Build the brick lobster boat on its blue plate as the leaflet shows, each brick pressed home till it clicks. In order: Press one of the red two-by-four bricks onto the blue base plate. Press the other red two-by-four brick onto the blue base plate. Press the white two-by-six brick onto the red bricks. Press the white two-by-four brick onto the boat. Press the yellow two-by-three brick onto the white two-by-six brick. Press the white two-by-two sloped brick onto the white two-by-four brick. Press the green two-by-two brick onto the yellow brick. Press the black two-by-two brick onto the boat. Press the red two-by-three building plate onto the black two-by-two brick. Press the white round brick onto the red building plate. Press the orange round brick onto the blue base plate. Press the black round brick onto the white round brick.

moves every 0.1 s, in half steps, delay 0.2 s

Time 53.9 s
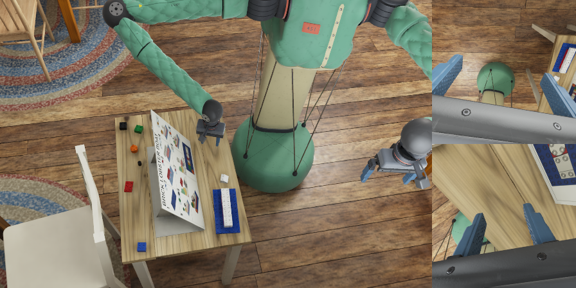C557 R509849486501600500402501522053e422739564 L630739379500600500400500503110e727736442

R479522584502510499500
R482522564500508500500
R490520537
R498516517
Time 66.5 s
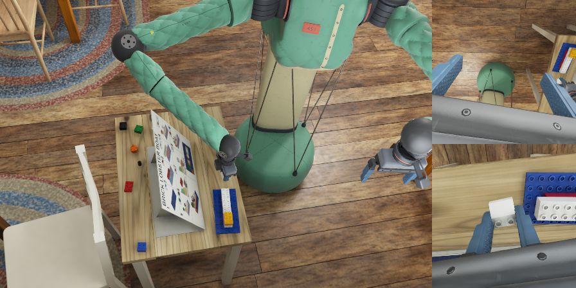C557 R526852441500600500536500407030e437739510 L631739379500600500400500503110e727735442

R504472469501434502500e519484464
R505476468500434500500e517484468
R503480464500434500500
R504482461500434500500
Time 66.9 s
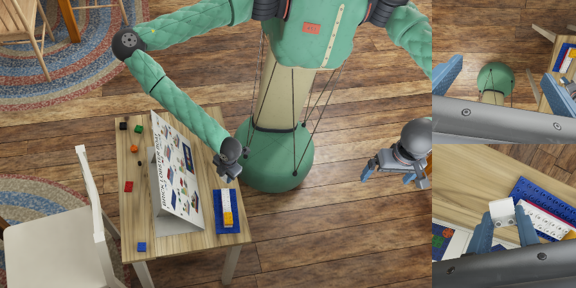C557 R527846435500600500576500435030e439735507 L630739378500600500400500503110e727735442

R504488461500438500500
R505492463498444501500
R504498469498454501500e523498463
R503506476500464500500e522500465
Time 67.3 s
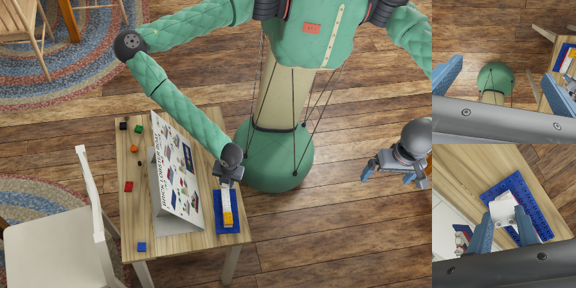C557 R527843425500600501598500482030e442733501 L631739378500600500400500503110e727735442

R504510486500476500500
R502512499500488500500
R501508502
R501506502
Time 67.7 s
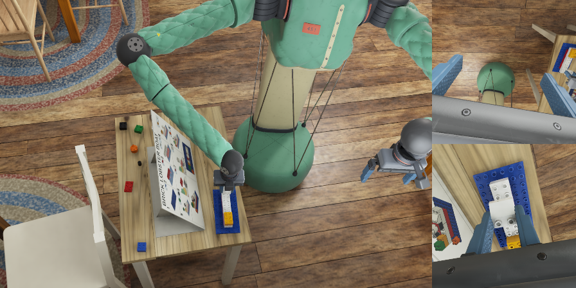C557 R528844421500600500600500505030e444732498 L631739378500600500400500503110e727735442

hold
R504502503
R503500501
hold
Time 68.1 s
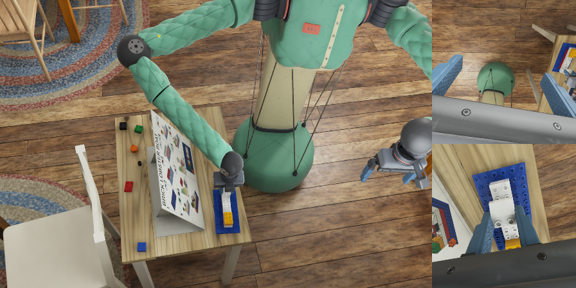C557 R527846421500600500600500507030e444733497 L630739379500600500400500503110e727735442

R501498502
hold
hold
hold
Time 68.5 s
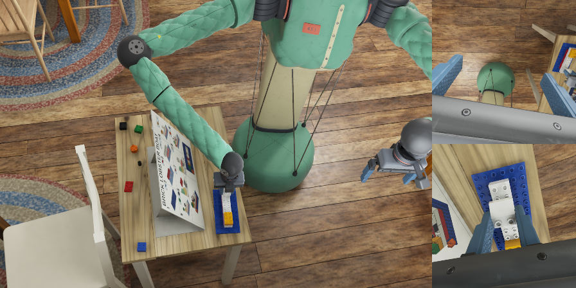C557 R528847421500600500600500507030e445734497 L631739378500600500400500503110e727735442

R503504501
R502514499
R502520499
R501520502
R502512504498500501500
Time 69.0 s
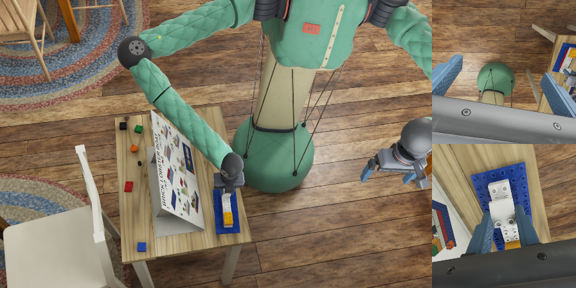C557 R528849420500600500600500507030e445735496 L631739379500600500400500503110e727735442

R501506502
R501502502
R502502504
R502504504
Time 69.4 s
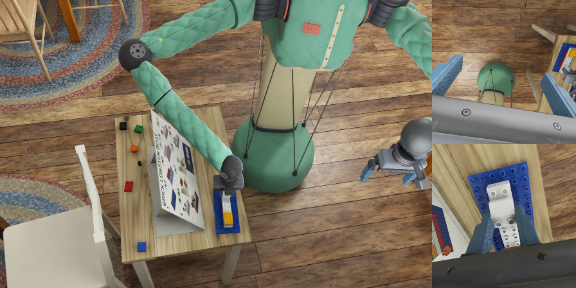C557 R527853420500600500600500507030e446736496 L630739379500600500400500503110e727735442

R501506502
R501510502
R501514502
hold
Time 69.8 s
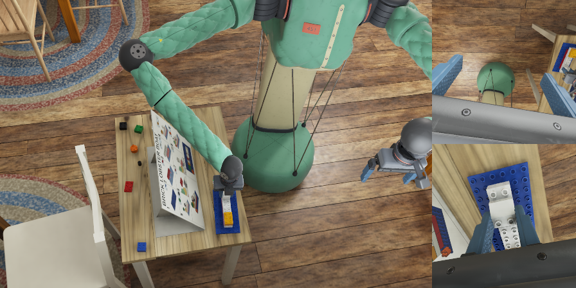C557 R527853420500600500600500507030e446736496 L631739379500600500400500503110e727735442

hold
hold
R502504504
R502498504500500500513
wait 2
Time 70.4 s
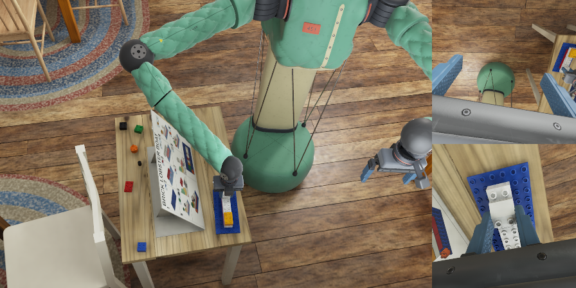C557 R528854420500600500600500507030e446737495 L631739379500600500400500503110e727735442

hold
R502492504
R501480502
R500466504500502500500e505486493
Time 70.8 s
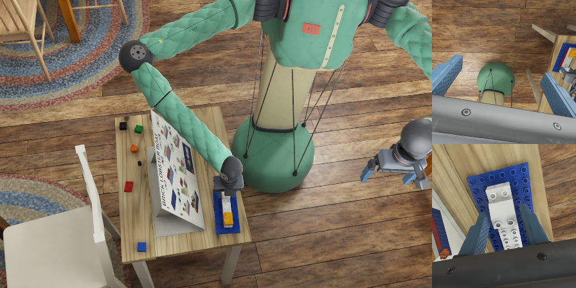C557 R528854420500600500600500507043e446737496 L631739378500600500400500503110e727735442

R497442515500514500500
R493420533500528500510
R482412564500542500500
R474410587500554500500
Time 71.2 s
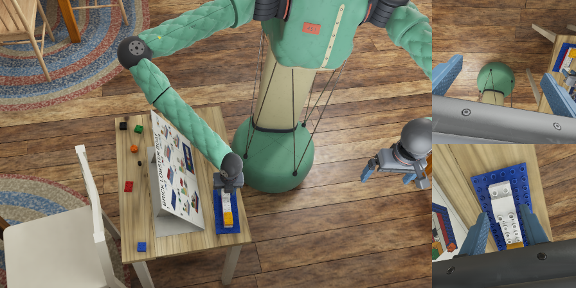C557 R527847421500600500600500502043e444733498 L630739378500600500400500503110e727735442

R468420601501560502500
R466426605503564501500e456488596
R463434604502566499500
R463440600502564499500
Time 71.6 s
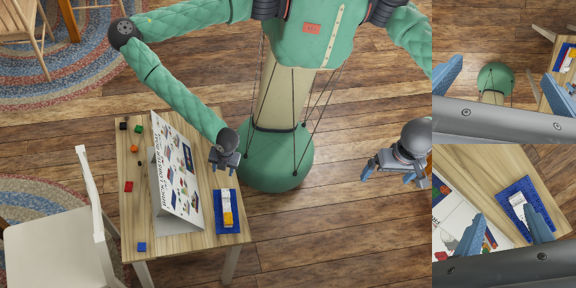C557 R521828440499600499592500461053e431729523 L630739379500600500400500503110e727735442

R461448596503564501500
R455450597501566502500
R450456593500564500500
R448460589502562499500
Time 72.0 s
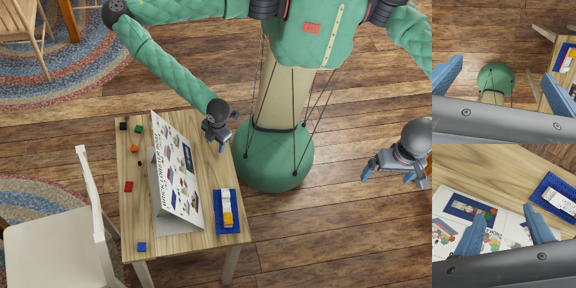C557 R514817458500600500569500427053e425730543 L631739379500600500400500503110e727735442

R443464588502566499500
R440468582501564502500e502532626
R434474579501566502500e508538629
R431478574500564500500e516536627
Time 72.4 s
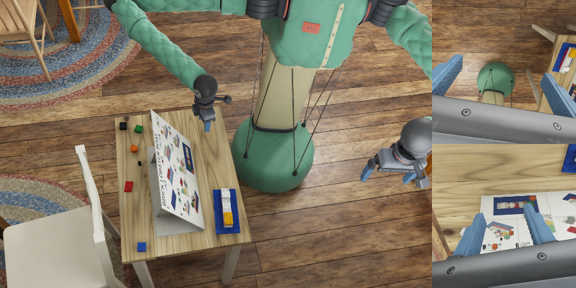C557 R501808480500600500521500402053e422737581 L630739379500600500400500503110e727735442

R423484571500564500500e525532623
R420492566503562501500e527532613
R413498558503564501500e531532599
R410508553500564500500e534524588
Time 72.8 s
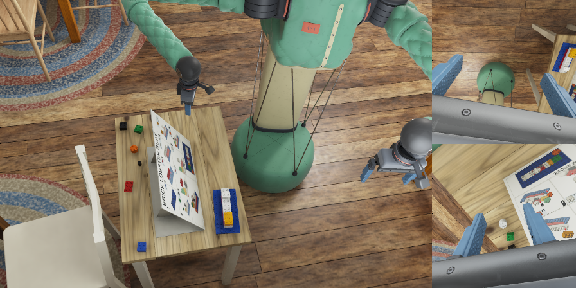C557 R485804495500600500474500403053e428746611 L631739379500600500400500503110e727735442

R407518543500562500500e530518577
R405528538501562502500e526514556
R403540527501564502500e519512535
R406554519501564502500e511510521
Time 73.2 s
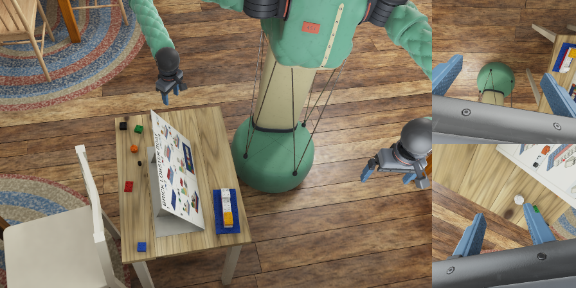C557 R465807505501600500433501426053e436751630 L631739379500600500400500503110e727736442

R411568512499564503500e506510506
R417582506499564503500e499510494
R429594500498562501500e492510481
R438602495499560503500e486514466
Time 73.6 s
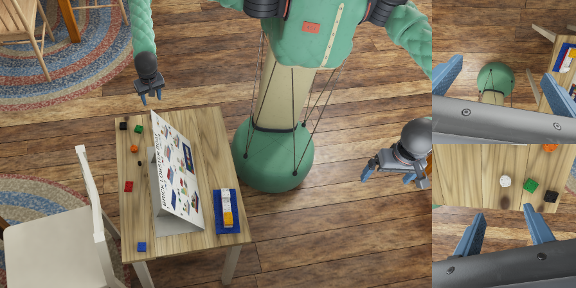C557 R447818509501600500409501459053e438753635 L630739379500600500400500503110e727736442

R453604493499556503500e483510459
R468600492498548501500e482510453
R484582495498538501500e481500456
R494560497498526501500e474472452
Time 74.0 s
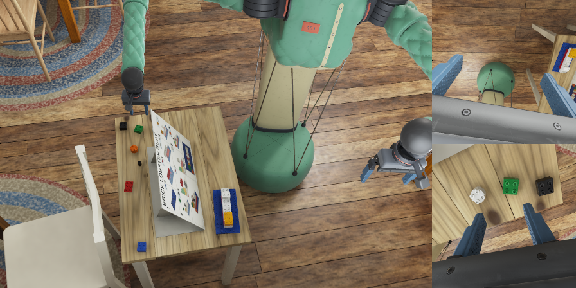C557 R433843508501600500400500507053e437757630 L630739378500600500400500503110e727736442

R499540498498516501500e475460457
R503526501500508500500e479470461
R503510501
R501502502
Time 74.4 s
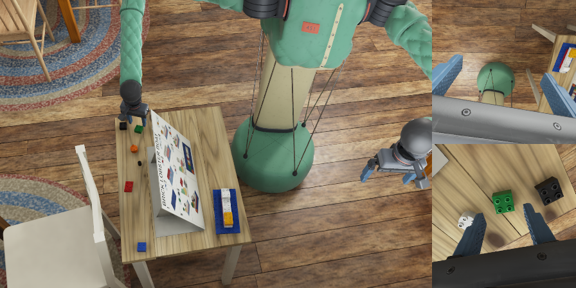C557 R431855507500600500403500524053e433752625 L630739379500600500400500503110e727736442

hold
hold
hold
hold
R503496501
